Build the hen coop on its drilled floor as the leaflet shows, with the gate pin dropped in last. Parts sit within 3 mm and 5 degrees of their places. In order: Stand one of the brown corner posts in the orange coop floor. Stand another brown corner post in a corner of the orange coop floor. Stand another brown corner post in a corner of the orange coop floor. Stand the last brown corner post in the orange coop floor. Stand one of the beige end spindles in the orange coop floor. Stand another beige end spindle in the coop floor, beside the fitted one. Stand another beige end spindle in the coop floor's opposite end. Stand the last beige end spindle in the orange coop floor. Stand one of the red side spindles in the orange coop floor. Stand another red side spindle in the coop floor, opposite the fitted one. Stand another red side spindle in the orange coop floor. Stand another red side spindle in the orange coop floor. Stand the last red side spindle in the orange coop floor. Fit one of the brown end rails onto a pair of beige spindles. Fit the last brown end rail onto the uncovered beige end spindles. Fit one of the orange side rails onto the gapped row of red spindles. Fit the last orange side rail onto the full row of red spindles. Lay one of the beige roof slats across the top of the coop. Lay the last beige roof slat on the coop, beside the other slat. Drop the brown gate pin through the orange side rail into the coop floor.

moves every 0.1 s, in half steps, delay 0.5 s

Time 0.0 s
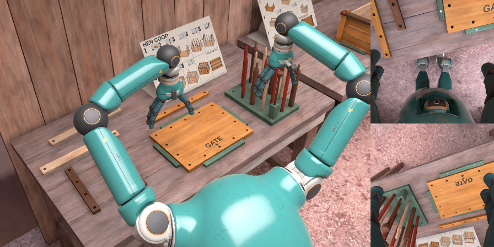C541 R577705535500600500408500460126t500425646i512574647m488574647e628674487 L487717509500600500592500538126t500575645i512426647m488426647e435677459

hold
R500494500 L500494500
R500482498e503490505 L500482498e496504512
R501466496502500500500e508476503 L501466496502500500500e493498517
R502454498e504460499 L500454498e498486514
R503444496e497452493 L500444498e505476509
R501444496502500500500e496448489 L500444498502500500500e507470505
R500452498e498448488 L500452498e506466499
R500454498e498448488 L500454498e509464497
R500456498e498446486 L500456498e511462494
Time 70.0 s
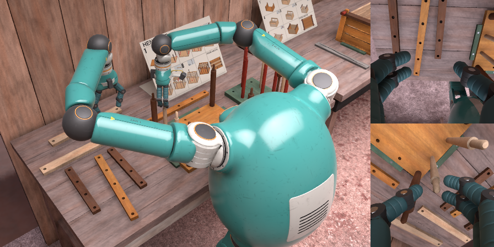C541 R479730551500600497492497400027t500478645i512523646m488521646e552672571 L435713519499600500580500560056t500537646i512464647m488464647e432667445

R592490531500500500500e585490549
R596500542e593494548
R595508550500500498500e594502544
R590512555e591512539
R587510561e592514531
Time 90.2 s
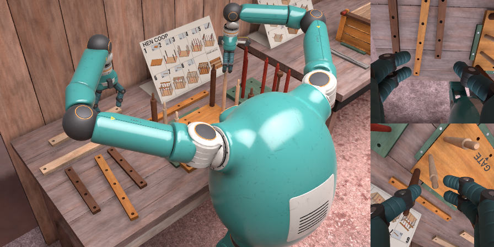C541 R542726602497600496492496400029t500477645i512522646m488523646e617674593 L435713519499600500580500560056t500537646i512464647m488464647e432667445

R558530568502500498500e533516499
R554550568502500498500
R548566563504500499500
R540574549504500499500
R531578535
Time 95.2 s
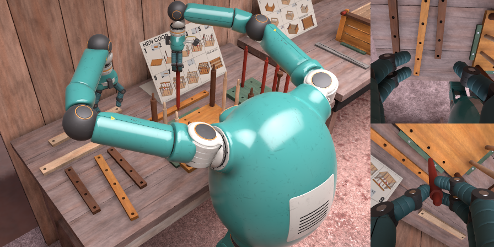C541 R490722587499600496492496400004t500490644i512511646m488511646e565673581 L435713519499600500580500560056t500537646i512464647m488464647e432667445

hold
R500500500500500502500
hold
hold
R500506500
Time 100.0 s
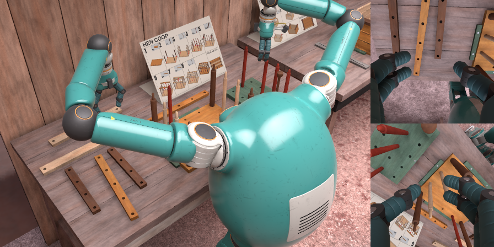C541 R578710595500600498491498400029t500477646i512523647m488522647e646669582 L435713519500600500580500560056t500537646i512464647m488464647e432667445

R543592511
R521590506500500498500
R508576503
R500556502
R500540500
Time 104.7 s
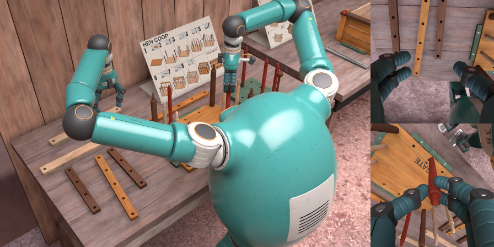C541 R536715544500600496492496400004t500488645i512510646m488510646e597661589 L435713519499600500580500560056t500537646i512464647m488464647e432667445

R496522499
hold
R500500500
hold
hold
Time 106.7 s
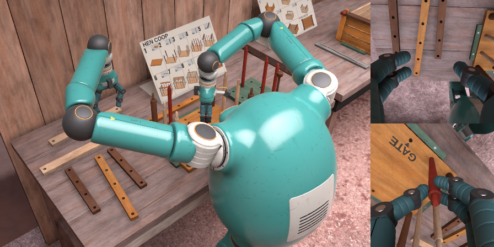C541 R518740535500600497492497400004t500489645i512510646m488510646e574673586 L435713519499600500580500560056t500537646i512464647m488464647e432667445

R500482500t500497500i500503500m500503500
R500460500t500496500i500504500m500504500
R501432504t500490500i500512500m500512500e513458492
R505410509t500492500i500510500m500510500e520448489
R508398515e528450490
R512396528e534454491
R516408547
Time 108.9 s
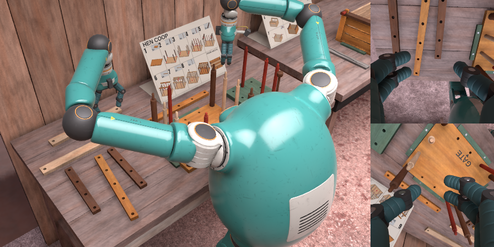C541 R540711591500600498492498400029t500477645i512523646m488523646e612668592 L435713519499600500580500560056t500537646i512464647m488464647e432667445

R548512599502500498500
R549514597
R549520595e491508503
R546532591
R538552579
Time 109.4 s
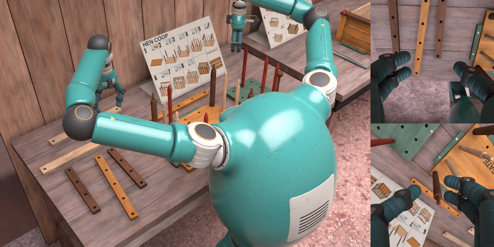C541 R552713619499600499492499400029t500477645i512523646m488523646e620672592 L435713519499600500580500560056t500537646i512464647m488464647e432667445

R528572561
R516578537
R508572515
R502556502
R500540500502500500500
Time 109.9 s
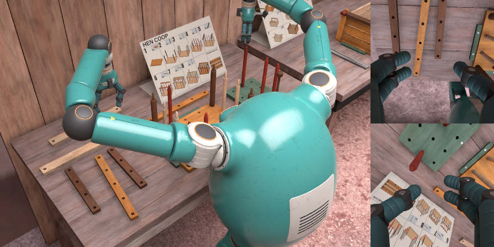C541 R564719644500600499492499400029t500477645i512523646m488523646e618675593 L435713519499600500580500560056t500537646i512464647m488464647e432667445

R498520500
R500508500
R500500500
hold
Rt500503500i500497500m500496500
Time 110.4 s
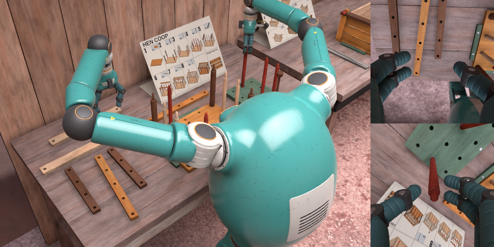C541 R568737651500600500492500400029t500477645i512523646m488523646e617684595 L435713519499600500580500560056t500537646i512464647m488464647e432667445

Ri500496500
Rt500504500i500496500m500496500
Rt500503500i500496500m500496500
R500500502t500503500i500496500m500496500
Rt500503500i500496500m500496500
Rt500503500i500496500m500496500
Rt500503500i500496500m500496500
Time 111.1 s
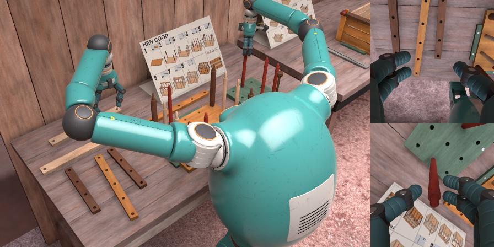C541 R568739651500600500492500400025t500479645i512521646m488520646e618685595 L435713519499600500580500560056t500537646i512464647m488464647e432667445

Rt500503500i500496500m500496500
Rt500503500i500496500m500496500
R500498500t500503500i500496500
R500486500t500499500i500501500m500499500
R500470500t500504498i500497498m500496498
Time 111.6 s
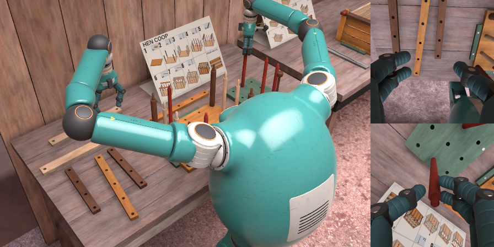C541 R568739651500600500492500400015t500483645i512515646m488515646e617685595 L435713519499600500580500560056t500537646i512464647m488464647e432667445

R494450497t500510496i500492497m500492497e492472497
R485440491t500514494i500489496m500490496e487466496
R461442481
R436452469t500512495i500490496m500491496
R417462462m500490496
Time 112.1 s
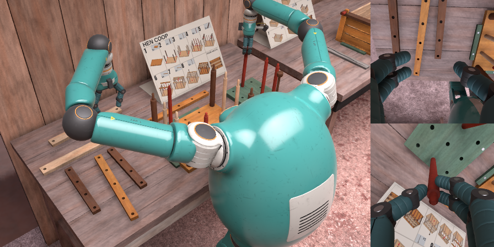C541 R568738651500600500492500400009t500486645i512512647m488511647e617685595 L435713519500600500580500560056t500537646i512464647m488464647e432667445

R410472457
R408480454
R411484453498500502500e440488492
R411488451e439488490
R411490447e439490488
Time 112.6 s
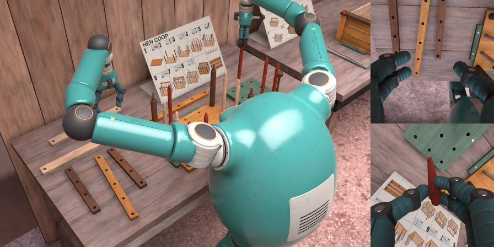C541 R560724648500600500492500400004t500489644i512510646m488509646e612678595 L435713519499600500580500560056t500537646i512464647m488464647e432667445

R414496441498500500500e441496488
R417496438e445496487
R424502431498500502500e455500491
R429504425498500502500e461500490
R438510419496500501500e467502490
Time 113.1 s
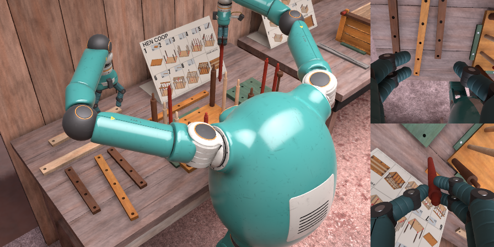C541 R536718635499600500492500400004t500489644i512510646m488509646e596675593 L435713519499600500580500560056t500537646i512464647m488464647e433667445

R443514414
R447522414
R453530417498500500500
R461542427
R469550442
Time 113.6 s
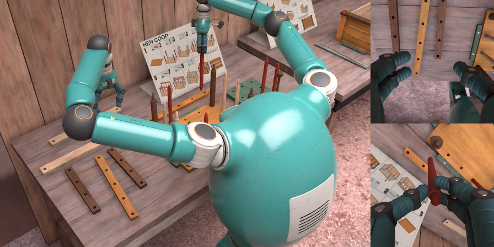C541 R514718617499600498492498400004t500489644i512510646m488509646e582674590 L435713519500600500580500560056t500537646i512464647m488464647e432667445

R481548468
R492536487e498512502
R500520498
hold
hold
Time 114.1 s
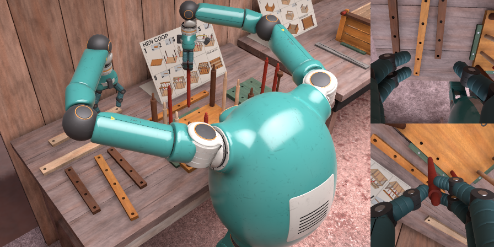C541 R501725595499600497492496400004t500489644i512510646m488509646e575677588 L435713519500600500580500560056t500537646i512464647m488464647e432667445

R500500500
R500502500
R498506498
R495512495
R497514495
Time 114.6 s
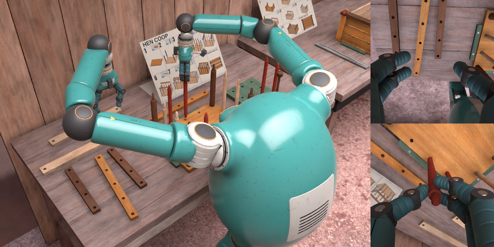C541 R499733590499600496492496400004t500489644i512510646m488509646e574681588 L435713519499600500580500560056t500537646i512464647m488464647e432667445

R498514500
R500514502
R502516502
R502518502498500500500
R500518502
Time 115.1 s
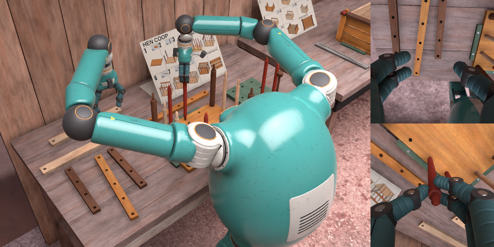C541 R498735590499600496492496400004t500489644i512510646m488509646e573681588 L435713519499600500580500560056t500537646i512464647m488464647e432667445

R500512502
hold
hold
hold
R500500500t500506498i500495498m500495498
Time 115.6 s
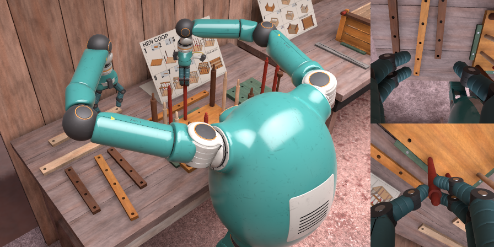C541 R498739590499600495492495400004t500489644i512510646m488509646e573685588 L435713519499600500580500560056t500537646i512464647m488464647e432667445

Rt500499500i500499500m500499500
R500498500t500499500i500502500m500502500
R500496500t500498500i500503500m500503500
R500482500t500497500i500504500m500504500
R500462500t500491500i500509500m500510500
R504436501t500490500i500511500m500512500
R510418500t500493500i500508500m500509500e507454493
R523408498t500497501e519448495
R539414498500500500500e532454501
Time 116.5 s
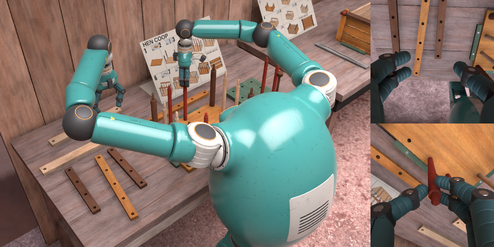C541 R498739590499600495492495400008t500486645i512512646m488511646e573685588 L435713519500600500580500560056t500537646i512464647m488464647e432667445

R557436497
R575462498
R590484505500500500500
R602496511502500500500
R604504519e601500515
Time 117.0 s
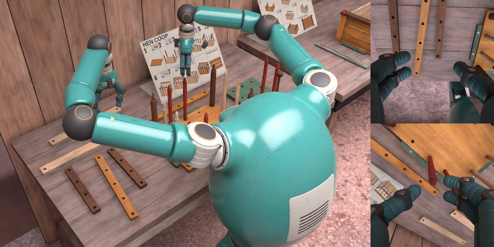C541 R501722590499600495492495400029t500476645i512522646m488522646e575675587 L435713519500600500580500560056t500537646i512464647m488464647e432667445

R603504525500500498500e598498506
R603506529e595502500
R600506533500500498500
R599506537
R599510537502500498500
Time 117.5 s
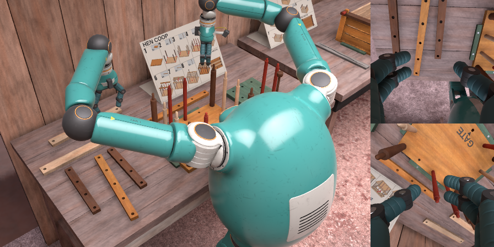C541 R522712591498600497492497400029t500476646i512523646m488523646e596671592 L435713519500600500580500560056t500537646i512464647m488464647e432667445

R599510537
R599512537
R600516535e581500467
R600518533502500498500e580498460
R598524530e576502458
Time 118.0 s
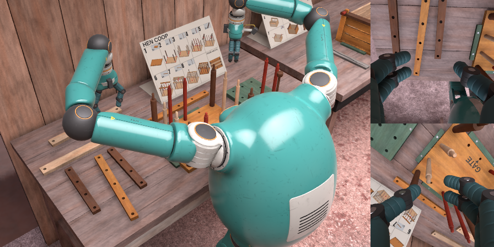C541 R549714599499600498492497400029t500476646i512523646m488523646e622672592 L435713519500600500580500560056t500537646i512464647m488464647e433667445

R594532530e568500457
R587546527
R574556520
R547564512
R521564506502500498500
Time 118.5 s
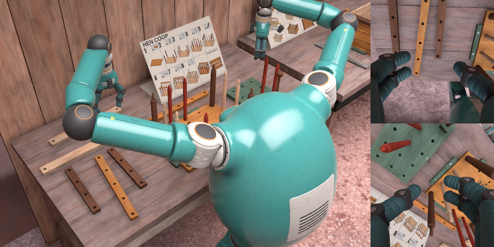C541 R576718609499600499492499400029t500476646i512523646m488523646e645673584 L435713519500600500580500560056t500537646i512464647m488464647e432667445

R506552503
R500536500
R498518500
R500506500
hold
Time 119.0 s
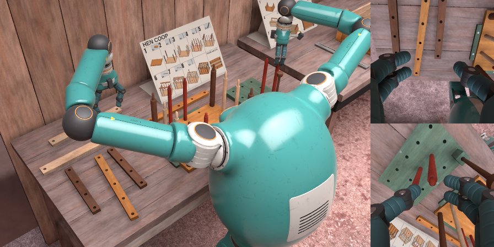C541 R597731615499600499492499400029t500476646i512523646m488523646e659674574 L435713519499600500580500560056t500537646i512464647m488464647e432667445

hold
Rt500505500i500497501m500497501
R500500500i500496501m500496501
Rt500505500i500496500m500496500
Rt500505500i500494500m500494500
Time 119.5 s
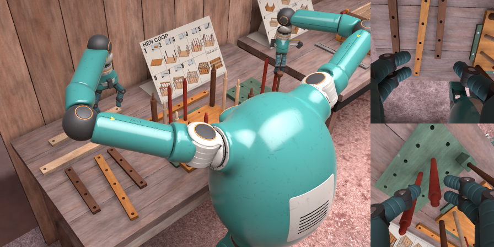C541 R597739615500600500492500400029t500476646i512523646m488523646e660676574 L435713519499600500580500560056t500537646i512464647m488464647e432667445

Rt500505500i500494500m500494500
Rt500505500i500495500m500495500
Rt500505500i500494500m500494500
Rt500502500i500497500m500497500
Rt500505497i500496498m500495498
R500498500t500509496i500494497m500493497
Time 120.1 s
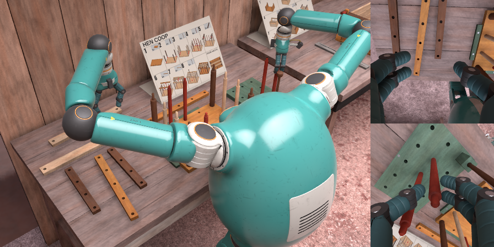C541 R597739615500600500492500400017t500483646i512517647m488518647e660676574 L435713519499600500580500560056t500537646i512464647m488464647e432667445

R500486500
R498468498500500502500t500508497m500492497
R497446495
R490432488t500508497i500496499m500491497
R470428471
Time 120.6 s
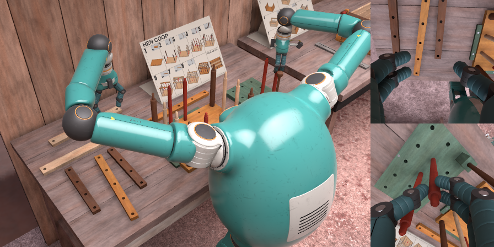C541 R597739615500600500492500400007t500488645i512511646m488513647e660676574 L435713519499600500580500560056t500537646i512464647m488464647e432667445

R453434454
R445444438
R443452428
R453458419498500500500t500507497i500498499
R464464411496500499500t500508497i500497499m500490496e483478505
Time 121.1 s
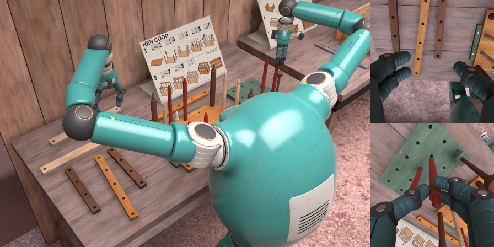C541 R596726613499600500492500400004t500489645i512509645m488513647e660674573 L435713519499600500580500560056t500537646i512464647m488464647e432667445

R475468405496500501500m500489496e490478498
R482468402496500501500t500510496i500496498m500488495
R480476403t500509496
R469482408496500501500
R448494422494500501500i500497499
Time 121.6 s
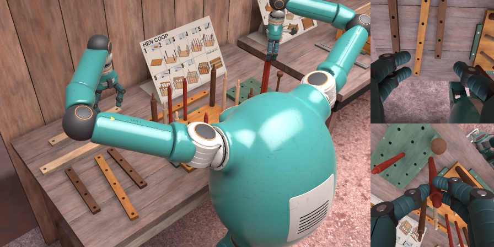C541 R582713594500600500492500400004t500490645i512508645m488513647e654671577 L435713519499600500580500560056t500537646i512464647m488464647e432667445

R429506440
R413522459t500507497i500499500m500489496e406492543
R409536477t500505498i500500501m500491496e402500539
R419556487498500502500t500506498i500499500m500490496e416516533
R437576492t500507497i500498499m500489496e433530527
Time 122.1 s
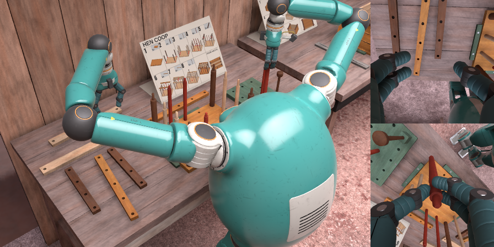C541 R576706569499600498491498400003t500490645i512508645m488513647e650666579 L435713519499600500580500560056t500537646i512464647m488464647e432667445

R458584495t500508497i500497499e456536521
R476582498e475538516
R490564500i500499500e488530510
R498544500
R500522500t500505498i500500499m500492497
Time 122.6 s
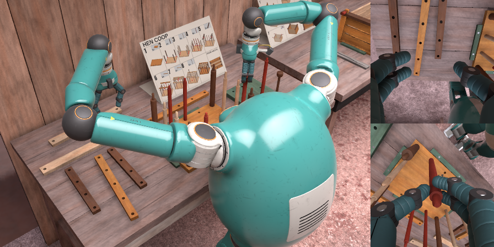C541 R554716560500600496492496400004t500490645i512508645m488513647e625666589 L435713519499600500580500560056t500537646i512464647m488464647e432667445

Rt500503498i500501500m500493497
hold
Rm500492497
Rt500506498i500499500m500490496
R499506506t500507498
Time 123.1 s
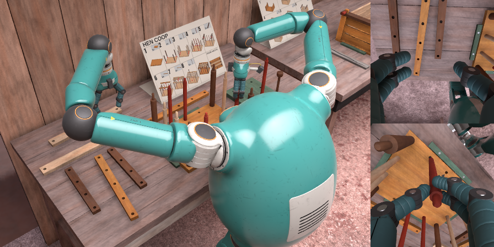C541 R549733560499600496492495400004t500490645i512508646m488513647e618674593 L435713519499600500580500560056t500537646i512464647m488464647e432667445

R499512508
R499514506
R498514502
R500516500t500505498m500491497
R502518498502500500500i500501500m500492497
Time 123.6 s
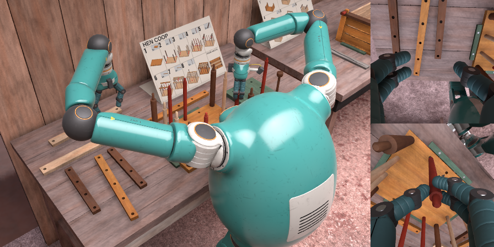C541 R549733560499600496492496400004t500489645i512508645m488513647e618675593 L435713519499600500580500560056t500537646i512464647m488464647e432667445

R503522496i500499500m500491497
R503520494502500500500t500507497m500490496
R503514496i500498499
hold
Rm500491497
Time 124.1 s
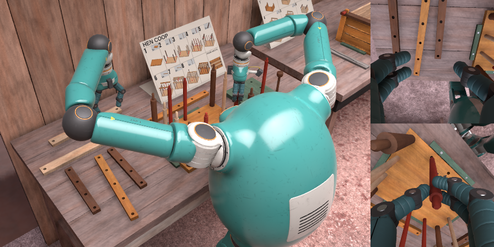C541 R549737561498600496492496400004t500489645i512508645m488513646e618677594 L435713519499600500580500560056t500537646i512464647m488464647e432667445

Rt500508497m500490497
Ri500498499m500489496
R502498500t500509496
R502490500
R500486500t500507497i500499500m500491496
R500486500t500505498m500492497
R500490500
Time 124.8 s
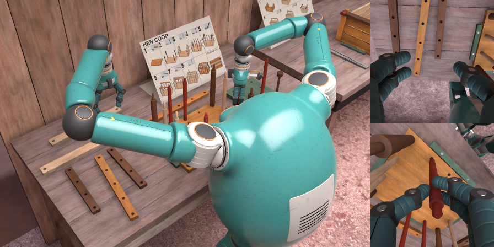C541 R549740560498600497492497400004t500489645i512508645m488512646e618678594 L435713519500600500580500560056t500537646i512464647m488464647e432667445

R500496500i500499500m500491497
hold
hold
R498508500
R498514502
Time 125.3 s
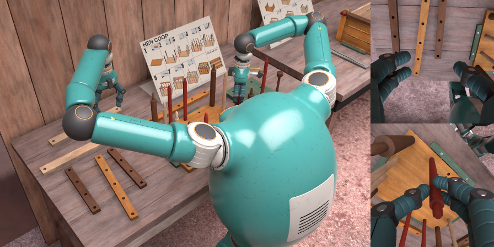C541 R550737560498600497492497400004t500489645i512509646m488513646e619677594 L435713519499600500580500560056t500537646i512464647m488464647e432667445

R498516502
R500514500t500505498i500500499m500492497
R500514498i500501500
R500516498
R500518498i500499500
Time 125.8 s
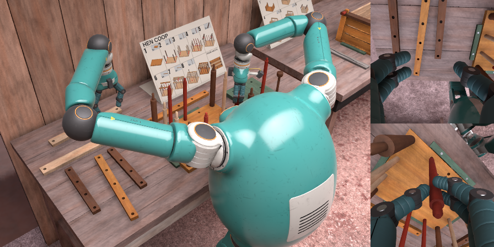C541 R549738560498600497492497400004t500489645i512509646m488513646e618677594 L435713519499600500580500560056t500537646i512464647m488464647e432667445

R500518498502500502500
R500512500
R502504500500500500500
Rt500506498m500491497
Rt500507497i500498500
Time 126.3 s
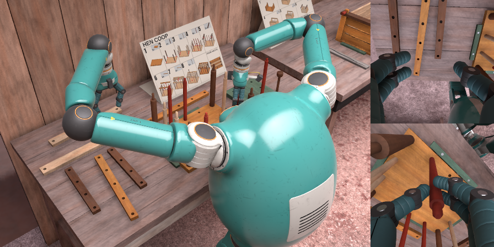C541 R549742560498600497492497400004t500489645i512509646m488513646e618680594 L435713519499600500580500560056t500537646i512464647m488464647e432667445

Rt500506497m500493497
R500500502t500502499i500499500m500498499
Rt500499500i500501500m500501500
Rt500498500i500503500m500502500
R500496500t500497500i500504500m500503500
R500482500t500496500i500505500m500504500
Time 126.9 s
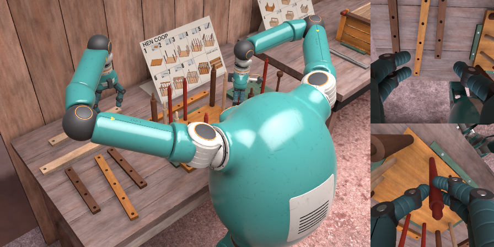C541 R549744560497600497492497400004t500489645i512508646m488512646e618681595 L435713519500600500580500560056t500537646i512464647m488464647e432667445

R500462500t500489500i500513500m500510500
R500438502i500511500m500507500e506460489
R502416502t500493500i500508501
R505402507
R508400513
R512400524
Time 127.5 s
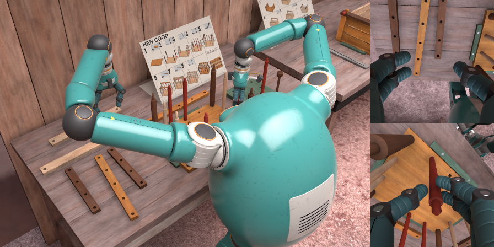C541 R549741560497600497492497400013t500485645i512513646m488517646e618680595 L435713519499600500580500560056t500537646i512464647m488464647e432667445

R516410535
R524438551500500498500
R532468564502500498500e538494488
R540490578
R546502589
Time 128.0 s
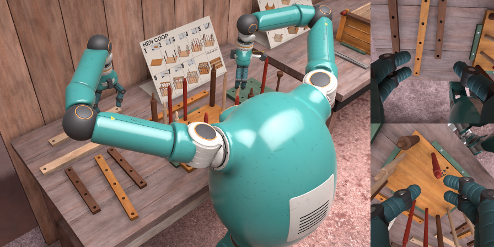C541 R551717563497600498492498400030t500476645i512523647m488523646e621669591 L435713519500600500580500560056t500537646i512464647m488464647e432667445

R551510594502500498500
R551518594
R552522592502500498500
R552524590e535512487
R555528586502500498500e531508487
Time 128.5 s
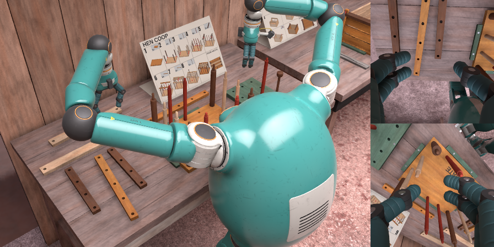C541 R559706579498600498492498400030t500476645i512523647m488523646e630666588 L435713519500600500580500560056t500537646i512464647m488464647e432667445

R555532584
R553540584502500498500
R550548579
R543562568
R536574553
